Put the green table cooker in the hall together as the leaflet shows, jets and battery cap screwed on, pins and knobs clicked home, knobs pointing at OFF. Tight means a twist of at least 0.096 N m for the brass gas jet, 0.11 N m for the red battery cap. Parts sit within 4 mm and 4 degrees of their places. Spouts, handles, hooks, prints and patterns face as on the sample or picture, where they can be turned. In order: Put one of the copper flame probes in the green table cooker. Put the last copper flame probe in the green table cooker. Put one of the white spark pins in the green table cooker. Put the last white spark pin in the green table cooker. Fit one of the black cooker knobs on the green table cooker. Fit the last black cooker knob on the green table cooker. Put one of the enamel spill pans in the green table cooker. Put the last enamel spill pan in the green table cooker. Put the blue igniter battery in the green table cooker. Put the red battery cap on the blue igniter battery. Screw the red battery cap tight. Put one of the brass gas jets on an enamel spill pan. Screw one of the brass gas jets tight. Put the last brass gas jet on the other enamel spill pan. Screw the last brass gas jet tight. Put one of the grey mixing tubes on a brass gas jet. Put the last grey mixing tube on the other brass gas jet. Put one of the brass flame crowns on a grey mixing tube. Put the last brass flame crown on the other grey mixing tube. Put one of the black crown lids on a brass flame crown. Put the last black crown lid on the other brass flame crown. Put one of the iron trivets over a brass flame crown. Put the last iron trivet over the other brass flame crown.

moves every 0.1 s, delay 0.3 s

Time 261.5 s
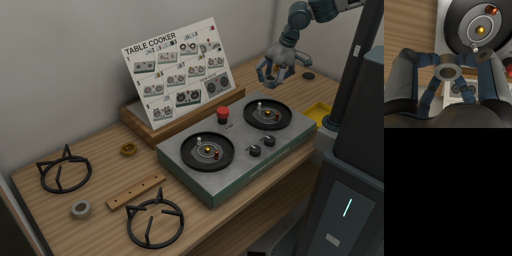C540 R569667515480597514402482488048t500465657i534500657m500533657r467500657e648575499

R498499479499497500500i486502495m501483494r515502495
R499499491i486502495m501483494r515502494
Ri486502494r515502494
Ri486502494r515502494
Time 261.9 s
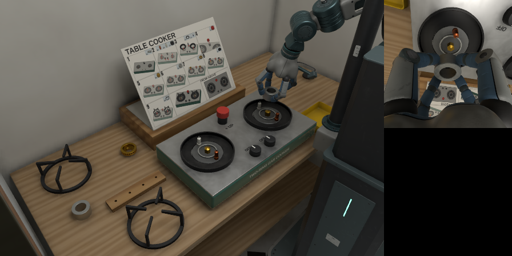C540 R566667496479597513403482482048t500465657i534500657m500533657r467500657e646575494

Ri486502495r515502495
Ri486502495m501483494r515502494
Ri486502495m501483494r515502494
R500505500i486502495m501483494r515502494
R500514500i486502495m501484494r515502494
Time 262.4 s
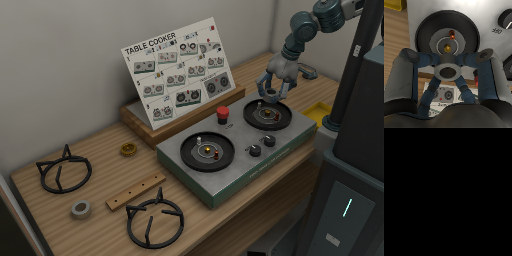C540 R566667495479597512404482481048t500465657i534500657m500533657r467500657e645575494

R500524500i486502495m501484494r515502494
R500530499i486502495m501483494r515502494
R500530499i486502495m501483494r515502495
R500525500i486502495m501483494r515502495
R500519500500500500500i486502495m501484494r515502494
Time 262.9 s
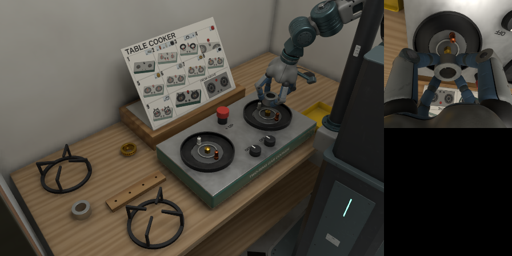C540 R566672495479597512404482481048t500465657i534500657m500533657r467500657e643576494

R501513500i486502495m501484494r515502494
R501507500i486502495m501483494r515502494
R500503500t500508498i486502495m501483494r515502494
Ri486502495m501484494r515502494
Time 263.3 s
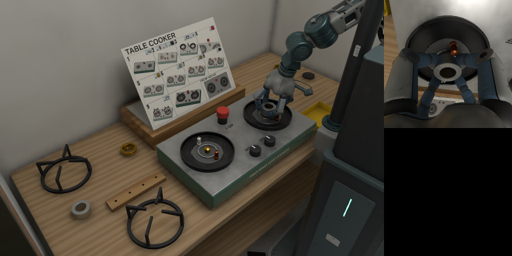C540 R566683495479597513403482481048t500465657i534500657m500533657r467500657e638578493

Ri486502495m501484494r515502494
Ri486502495m501483494r515502494
Rt500506499i489502497m501487496r511502496
R500500500t500502500i496501499m500496499r504501499
R500499500t500499500i501500500m500501500r499500500
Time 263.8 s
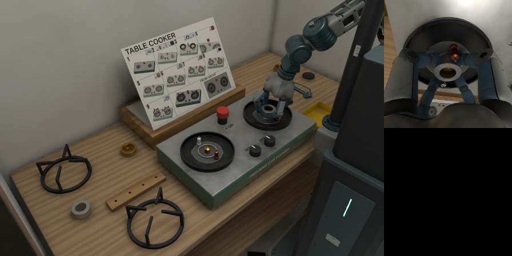C540 R566685495480597512403482481049t500465657i534500657m500533657r466500657e637579493

Rt500497500i503500500m500503500r497500500
R500498499t500495500i505500500m500505500r495500500
R500489499t500493500i507500500m500509500r492500500
R499477499t500496500m500507500r494500500
R492465498500500499500t500498500
R482460495499500498500m500501500
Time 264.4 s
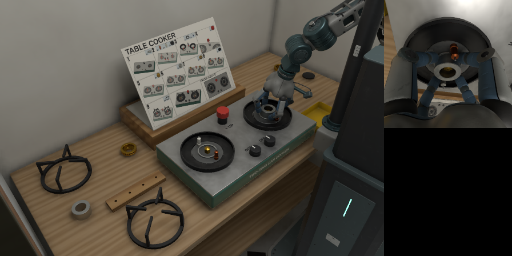C540 R566685495480597513403482481055t500462657i537500657m500536658r463500657e637579493

R465465491498500496500
R451475487497500495500
R444486485497500495500
R446493485498500495500
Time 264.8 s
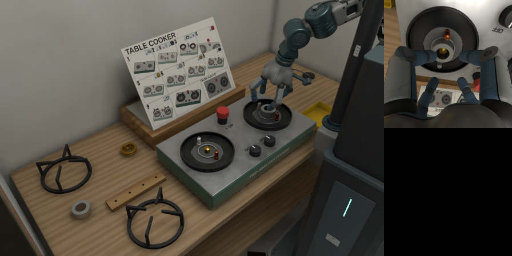C540 R561670493481597511403483481066t500458657i542500657m500542658r458500657e639576493

R458497488498500496500
R471499491
R485500496499500500500
hold
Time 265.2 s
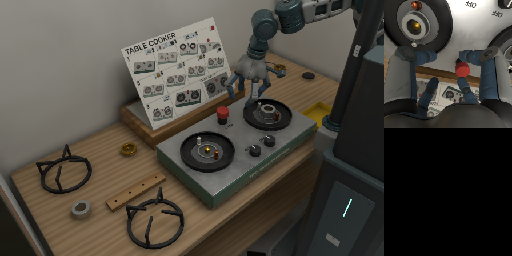C540 R542665488488599508402489482066t500458657i542500657m500542658r457500657e619582490

hold
hold
hold
B496500500
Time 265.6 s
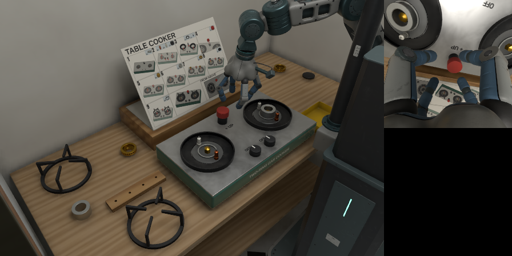C540 R534664486490599506402491482066t500458657i542500657m500542658r457500657e611585489

B488500499
B479500499
B471500498
B464500497
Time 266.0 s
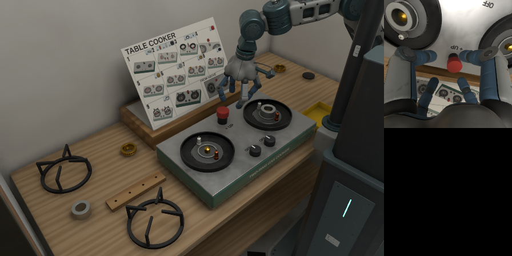C540 R533664485489599506402491482066t500458657i542500657m500542658r457500657e610585488

B457500497
B450500496
B444500496
B439500495
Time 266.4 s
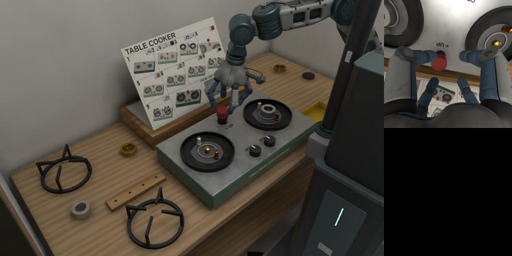C540 R524664476489599506402491482066t500458657i542500657m500542658r457500657e602585480

B436500495
B433501495
B431501495
B429500496
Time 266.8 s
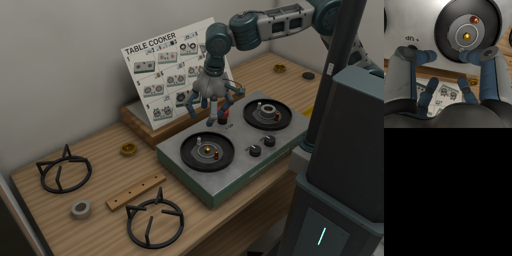C540 R506664460490599506402491483066t500458657i542500657m500542658r457500657e585585464

B430500497
B431500495
B433500495
B437500495
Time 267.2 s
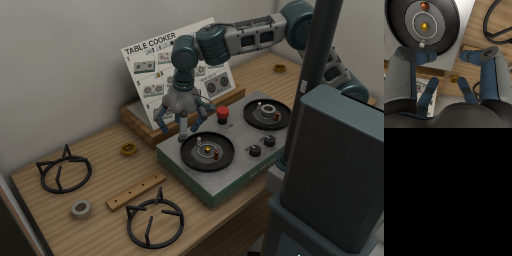C540 R484664441490599506402491485066t500458657i542500657m500542658r457500657e564585445

B441500495
B446501495
B452500496
B459500499
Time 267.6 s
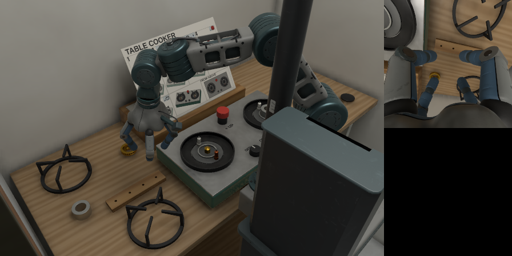C540 R463665424490599507401491486066t500458657i542500657m500542658r457500657e543585426

B466500499
B474500498
B482500499
B490500499
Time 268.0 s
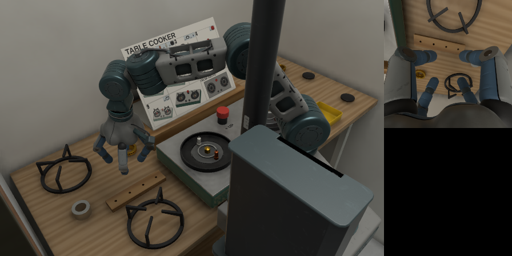C540 R449665412490599507401491487066t500458657i542500657m500542658r457500657e527585412

hold
hold
hold
hold
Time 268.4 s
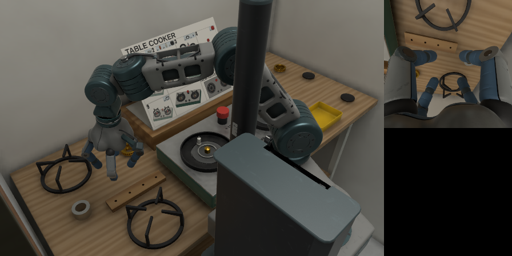C540 R444665408490599507401491488066t500458657i542500657m500542658r457500657e521585406

hold
hold
R493506498
R484513496499500499500
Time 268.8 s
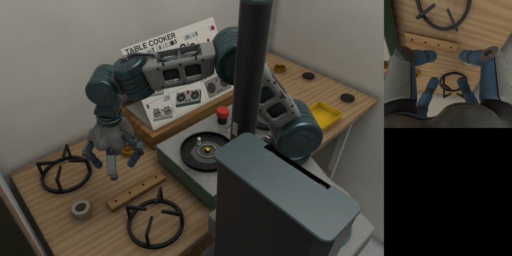C540 R444664408490599507401491488066t500458657i542500657m500542658r457500657e521585407

R473523494498500497500
R466529493498500496500
R461534492498500497500
R459535491497500497500
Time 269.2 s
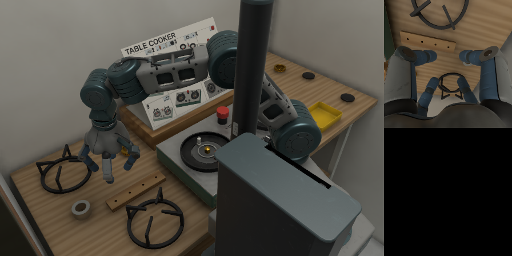C540 R440668407491599506401492488066t500458657i542500657m500542658r457500657e518587406

R460534491497500497500
R463532492498499497500
R471525493
R481516496499500500500
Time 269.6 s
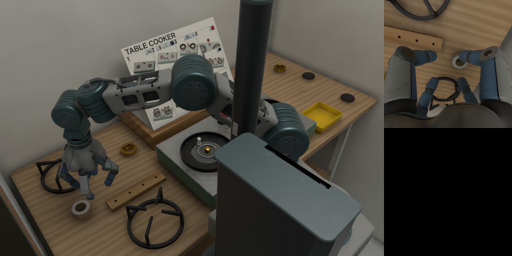C540 R424682404497600502401498488066t500458657i542500657m500542658r457500657e499599404

R491507499
R497502500
R500500499500500500500
hold
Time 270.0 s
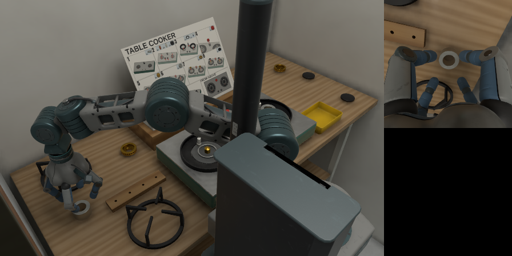C540 R414691401500600500401500487066t500458657i542500657m500542658r457500657e485611401

R500500500
hold
R500504500
R500512500
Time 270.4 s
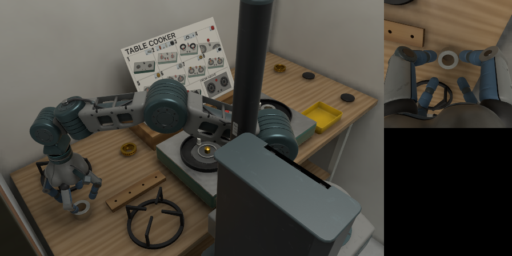C540 R413691401500600500401500488066t500458657i542500657m500542658r457500657e484612401

R500520500
R500525500
R500525500
R500521500
R500514500
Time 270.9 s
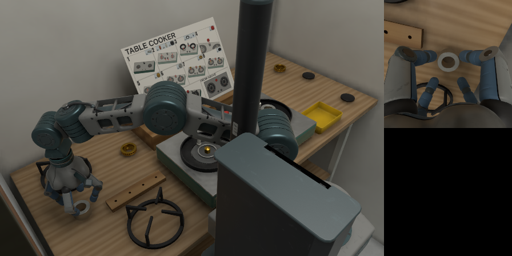C540 R413696402500600500401500488066t500458657i542500657m500542658r457500657e483614401

hold
hold
hold
R500500500
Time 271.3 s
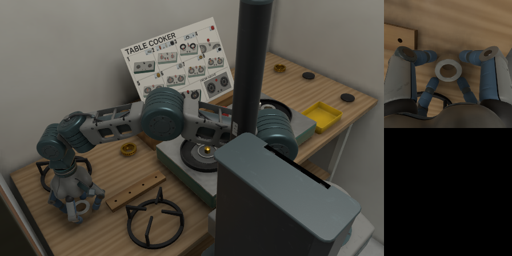C540 R413705402500600500401500488066t500458657i542500657m500542658r457500657e482618401

Rt500505500i495500500m500494500r506500500
Rt500501500i499500500m500498500r502500500
Rt500504499i493500498m500492498r507500498
Rt500505500i496500500m500495500r505500500
Rt500504500
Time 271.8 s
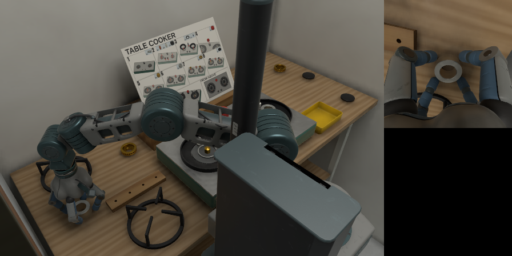C540 R413705402500600500401500488061t500460657i541500657m500540658r460500657e482618401

Rt500503501i498500501m500497501r503500501
Rt500504500i497500500m500496500r504500500
Ri496500500m500499500r504500500
Rt500500499i496500500r501500500
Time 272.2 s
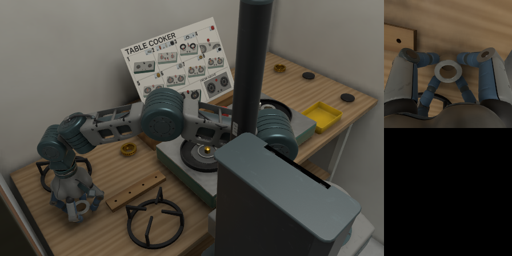C540 R413705402500600500401500488051t500465657i536500657m500535658r465500657e482618401

Rt500503499i496500499m500493498r505500498
Rt500507498i490500497m500487496r511500496
Rt500511497i485500495m500482494r516500494
hold
R500499500i486500495m500484494
R500496499
R500486499
R501474500
R504457502
R508446504500501500500
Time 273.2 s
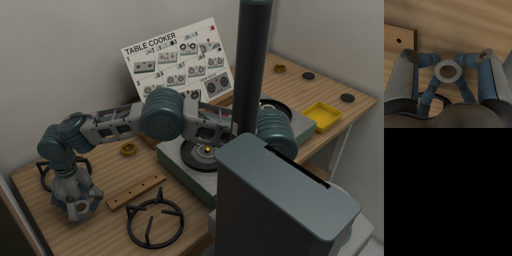C540 R413705402500600500401500488047t500467657i534500657m500533658r467500657e482618401

R517441508
R527444513500501500500
R539454519500501500500
R548465523500502500500
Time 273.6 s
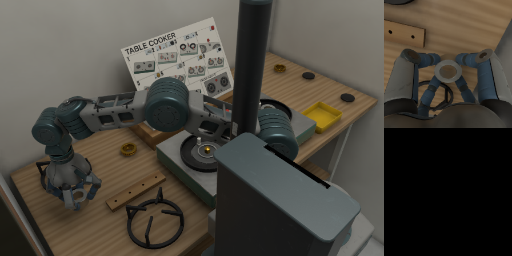C540 R414689402500600500401500488047t500467657i534500657m500533658r467500657e485610401

R554478526
R557488527
R559496528499501499500
R560499528
